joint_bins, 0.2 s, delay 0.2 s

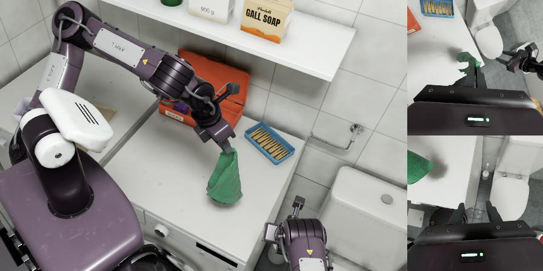R joints 118 71 -124 122 -53 -2 -75, 480 -230 161, 35 27 -90, 57 -82 -2, 50. L joints 133 26 -98 111 -68 21 -7, 453 -16 368, 32 -27 -91, -21 -96 21, 3. Torso joints 773. Base. Camera -32 -420 1118, 47 47 -75, 75 -66 5

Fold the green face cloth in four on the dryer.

128 129 128 128 128 128 127 116 128 127 128 127 128 128 128 0 128 128 128 128
